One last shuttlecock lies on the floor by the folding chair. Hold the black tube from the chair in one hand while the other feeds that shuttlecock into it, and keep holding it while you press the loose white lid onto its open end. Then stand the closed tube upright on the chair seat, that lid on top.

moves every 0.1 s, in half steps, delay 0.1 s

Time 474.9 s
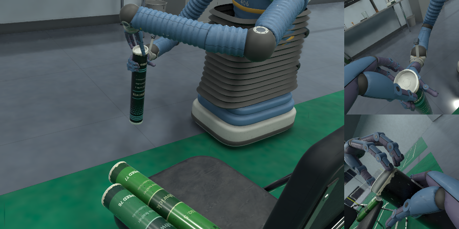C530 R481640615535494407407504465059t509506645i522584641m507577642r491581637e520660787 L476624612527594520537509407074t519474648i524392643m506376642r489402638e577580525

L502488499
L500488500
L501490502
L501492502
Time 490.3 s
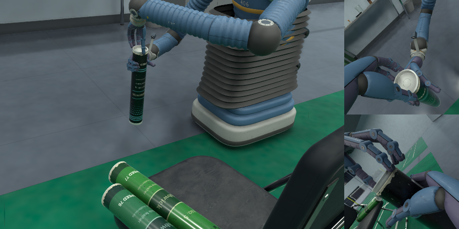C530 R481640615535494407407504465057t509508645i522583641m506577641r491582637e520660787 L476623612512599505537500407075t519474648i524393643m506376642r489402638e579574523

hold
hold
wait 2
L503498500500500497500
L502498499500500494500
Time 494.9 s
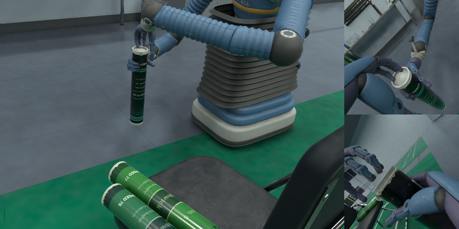C530 R481640615535494407407504465055t509510646i521583641m506577642r490582637e520660787 L484622604502598517538515409113t514512641i523392642m506376642r489402638e596580516

hold
hold
L499498498501506502500
L495502497503510503500e490508506
L493506495503516503500
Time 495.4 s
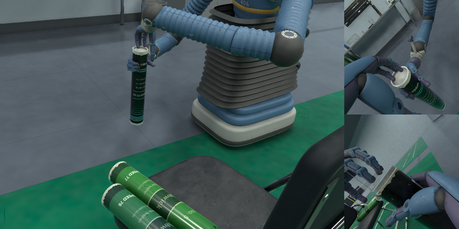C530 R481640614535494407407504464055t509510646i521583641m506577642r490582637e520660787 L484622603502598518536516408113t514512641i523392642m506376642r489402638e597580516

L491506492504522505500
L489508491504524505500
L489508491504524505500
L491506492504522505500
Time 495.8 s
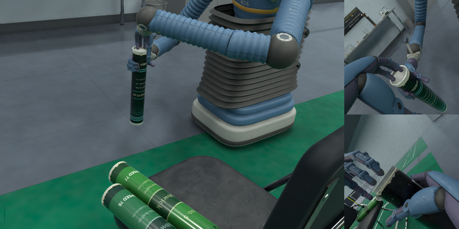C530 R481641615535494407407504465055t509510646i521583641m506577642r490582637e520660787 L482624602501598520522520404113t514512641i523392642m506376642r489402638e593583518

L492508494503518503500
L495510497501510502500
L498510501500504500500
L500510503500502500500e493504504
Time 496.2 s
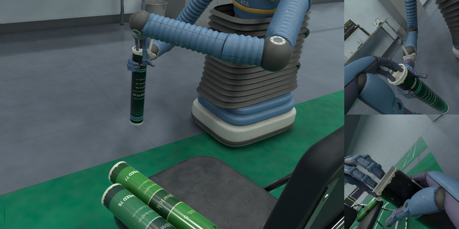C530 R481640615535494407407504465055t509510646i521583641m506577642r490582637e520660787 L480627600502597523509522403113t514512641i523392642m506376642r489402638e590586520

L500510503r500501500
L500512503
L501514504r500502500
Rt502521501i500480498m500497499r501494499 L501514504
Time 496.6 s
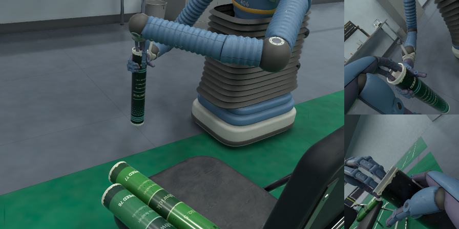C530 R481641615535494407407505465055t508510646i521583641m506577642r490581637e520660787 L479629601501597523508523403113t514512641i523392642m506376642r490402637e590587521

L501514504r500503501
Li500500501r500504503
Rt505519500m500497499 Li499500501r499504504
Li499500501r499505504
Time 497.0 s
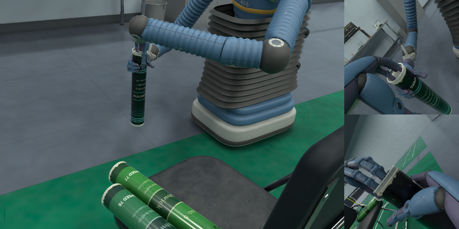C530 R481641615535493407407505465053t507512646i520583641m506576642r490581637e521660788 L479630601501597525508525403113t514512641i523392642m506376642r490402637e590588521

Lr498505503
Li499500500r499505501
L503510503490500495500i500500499r499505500
L501512504489500493500i501499498r500504498
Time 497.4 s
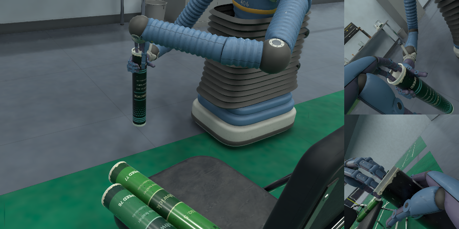C530 R481641615535493407407506465057t508508645i520583641m506576642r490581637e521661787 L479630601500597525508525403113t514512641i522392643m506376642r489403639e590588521

L501514504488500492500i501499498r501504498
L501518504488498492500i502499499r501503498
L501520504489498493500r500503500
Rt508524501i501481498m500497498r499495499 L503522503i501500502m499502501r499504503
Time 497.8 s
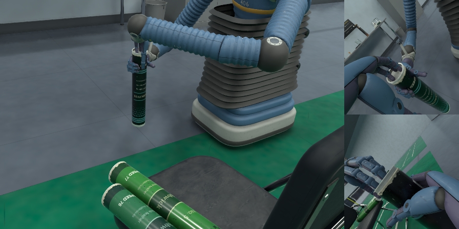C530 R481642615535493407407506465056t507508645i520583641m506576642r490581637e521661788 L479630602503598522509521403114t514512641i524391640m507375641r490402635e588587521

Li499505504m497504502r498507505
L504518502489500496500i499507504m497505503r497507505
L505518503489500496500i498508504m498504502r497507505
Li499508502m500503501r497508504
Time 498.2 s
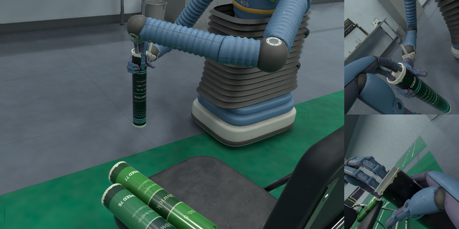C530 R481642615535492407407506465057t507508645i520583641m505577641r489581637e521661788 L479631601504598522509522403113t514512641i523392643m505377643r490402638e588587522

Lm502501500r498507502
L504516502i501502499m502498499r500506499
L504510502i502498498m502495498r501503498
L504504502i503495497m502493497r502500497
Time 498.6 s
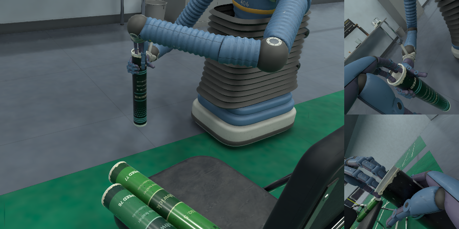C530 R481642615535492407407506465057t508509645i520584641m505577641r489581637e521661788 L479630602503597522509522403111t514512641i522394643m505379643r488404639e588587522

L504498502492500497500i503496497m502493497r502501497
L506492500i503497498m500497498e492486499
L506486500i501499500m499502501r501502501
L503484500494500500500i499502503m497508504r500502504
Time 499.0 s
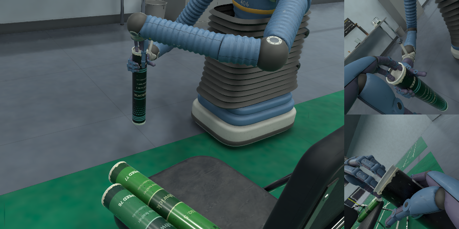C530 R481640615535492407407505465057t510508645i521583641m506577641r489580637e521661787 L479629601504598521509521403116t514512641i525389640m507371640r490403635e588586521

Rt503524501r500496500 L503486500i496507504m497512505r499505504
Li496507504m497514505r498501503
Li497506502m499512503r499498500
Rt501523501r500495500 Li500499500m501505501r500496499
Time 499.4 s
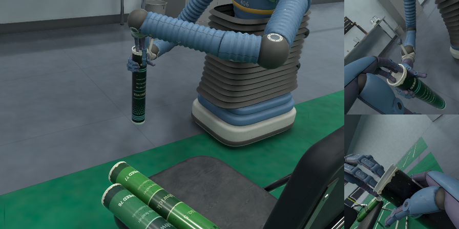C530 R481640615535493407407504465056t511509646i521584641m506577641r489580637e520660787 L479626601504598519509519402109t514512641i522395644m504380644r489406639e588584521

Li502496498m503499498
Lm505491496
L500494500m505487495
L500490500m501490497
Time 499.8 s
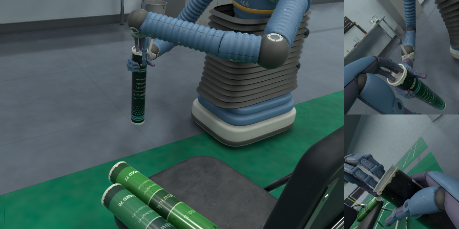C530 R481640615535494407407504465054t510511646i522583641m506577641r489580637e520660787 L480627601504598519509519402110t514512641i522393643m507380643r489402638e588584521

R501502502 L502488499m498499500
R503508500 Lm497504502
R502522499497500500500 L501508502
R502536499 L501526502497500500500m499503501
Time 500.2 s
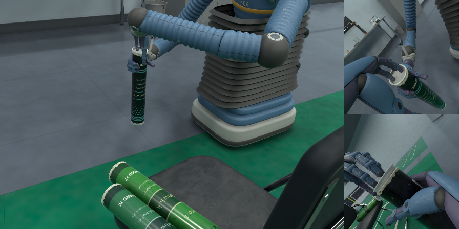C530 R481641615535494407407504465054t510511647i522583641m506577641r489580637e520660787 L479625601504598519509518402114t514512641i523393643m507373641r489402638e588583521

R502548499497500500500t501520500i500480498m500496499r501494499 L501540502
R500550500497500500500 L500544500496500501500e495516507
R502552499497500500500 L501550502496500501500e495516507
R502554499496500501500 L501550502496500498500e495520510
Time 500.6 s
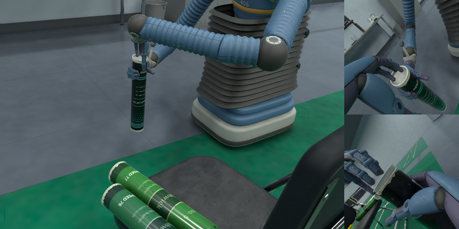C530 R481651614535491407407503464055t509510646i522583641m506576641r490580637e523662787 L479634601505598517509516402113t514512641i523393643m506376642r489402638e588587521

R500554497 L501550502496500498500e496524511
R499554498497500500500 L501550502496500501500e496522511
R502554499497500500500 L503550503496500501500e493522511
R503554500497500500500 L503552503496500501500e495524510
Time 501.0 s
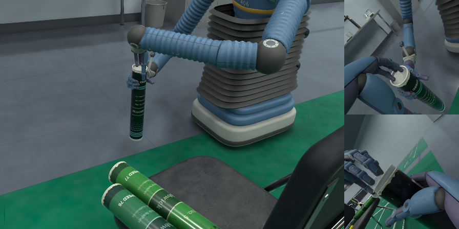C530 R481663614535489407407502464055t509510646i522583641m506576641r490580637e525664785 L479645601505599514509513401113t514512641i523393643m506376642r489402638e587590523

R502552499497500500500 L500548503496500501500
R500546497497500500500 L500542500
R502534499497500500500 L501530502497500500500
R500522500 L501520502
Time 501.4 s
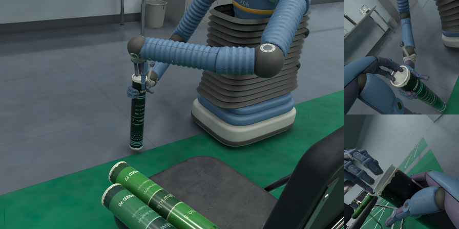C530 R481675613535486408407501464055t509510646i522583641m506576641r490580637e527666783 L479656601505599511509511401113t514512641i523393643m506376642r489402638e587594524

R500508500 L501508502
hold
hold
L500496500
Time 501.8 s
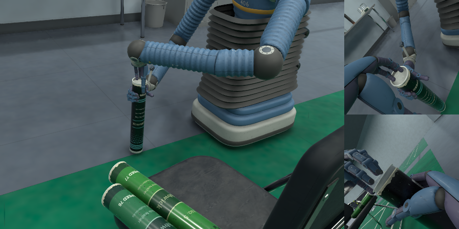C530 R481678613535485408407501464055t509510646i522583641m506576641r490580637e527666782 L480659601505599511509510401113t514512641i523393643m506376642r489402638e587596525

hold
Rt502522500i498481498m500497499r500495499
hold
R500496503
hold
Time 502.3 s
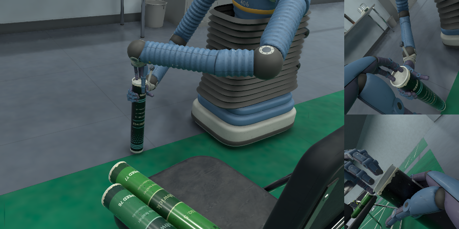C530 R481678613535486408407501464057t509508645i521583641m506576641r490580637e527666782 L480659601505599511509510401113t514512641i523393643m506376642r489402638e587596525

R500496500
hold
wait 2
R501500502 L500500500
R501502502 L500502500
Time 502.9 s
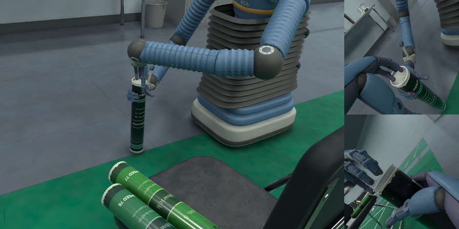C530 R481678614535486408407501464057t509508645i521583641m506576641r490580637e527666782 L479659601505599511509510401113t514512641i523393643m506376642r489402638e587596525

R500504500 L501504502
R500504500 L503504500
R500504500 L503504500
R501502502 L500502500
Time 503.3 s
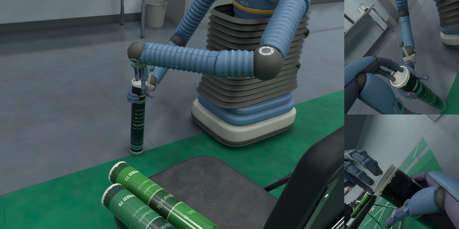C530 R481680614535486408407501464057t509508645i521583641m506576641r490580637e527666781 L480661601505599510509510401113t514512641i523393643m506376642r489402638e587597525

R501500502 L500500500
hold
L501498502
R502496499
hold
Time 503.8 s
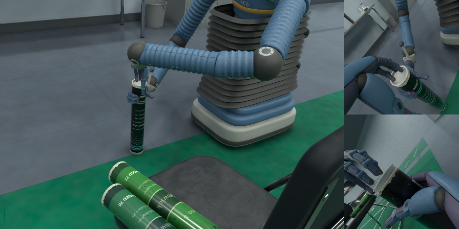C530 R481681614535486408407501464057t509508645i521583641m506577641r490580637e528666781 L479662601505599510509510401113t514512641i523393643m506376642r489402638e587597526

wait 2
R500498500
Rt503523501m500498500 L501498502
R501500502 L501500502
R501502502 L500502500
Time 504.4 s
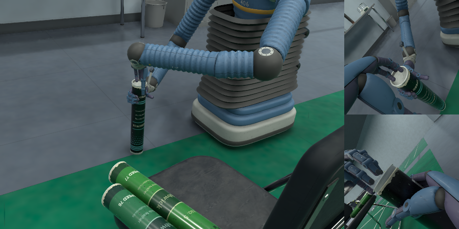C530 R481681613535486408407501464057t509508646i521583641m506577641r490580637e527666781 L480662601505599511509510401113t514512641i523393643m506376642r489402638e587597526

hold
hold
L501498502
hold
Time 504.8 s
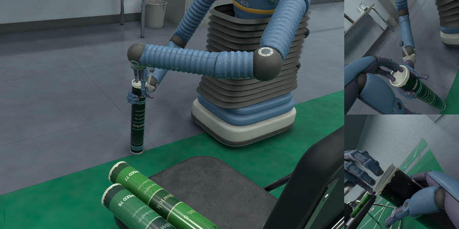C530 R481681614536486408407501464056t510509646i522583641m506577642r490580637e527666781 L479663601505599511509510401113t514512641i523393643m506376642r489402638e587598526

hold
hold
Rt501514501i499484499m501499500r500496500
Rt500508500i499488500m501501500r500497500
R500498500t500504500i499490500m500502500r500498500
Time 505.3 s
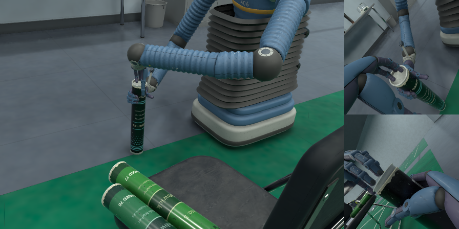C530 R481681614536486408407501464057t511508646i522584641m507577642r490580637e527666781 L479663601505599511509510401113t514512641i523393643m506376642r489402638e587598526

Rt500502499i499491500m500503500
Rt500501500i499492500m500503500r500499500
R501498502t502501500i499493500m499501500
Rt502502500i500494500m499501500
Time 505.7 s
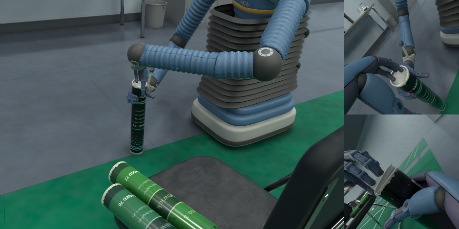C530 R481681613535486408407501464066t510502644i522584642m507580642r490580638e527666781 L479663601505599511509510401113t514512641i523393643m506376642r489402638e587598526

Rt502502500
Ri500495500
Rt501503501
Rt500503501
hold
Rt500504501m500501500
Ri499496500
hold
Rt499503500
L498496501
R498498501499500498500 L497496503499500498500
